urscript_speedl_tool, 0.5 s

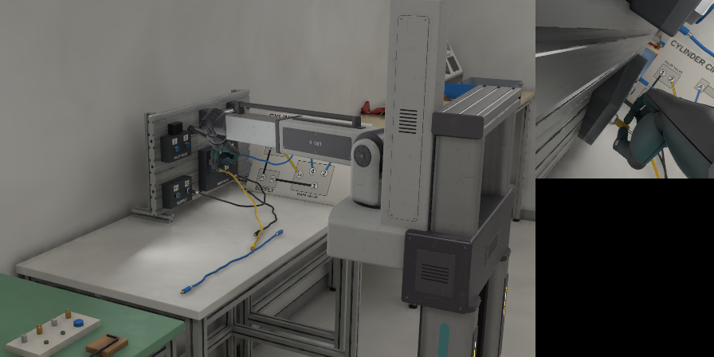R -161 691 2560, -15 98 8, 43 -1 90, 0, tips 19 36 104, 19 58 104, 7 32 69, -7 29 64, -17 31 56. Base. Camera 809, 0 27 96, 100 0 0

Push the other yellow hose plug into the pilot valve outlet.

speedl(in_tool([0.000, 0.000, 0.000, 0.00, 0.00, 0.00]), a=5)
rq_move(229)
set_thumb([-0.002, -0.016, -0.001])
set_index([-0.004, 0.021, 0.002])
set_middle([0.000, 0.003, 0.021])
set_ring([-0.001, 0.002, 0.020])
set_little([-0.001, 0.000, 0.016])
set_base([0.000, 0.000, 0.000])
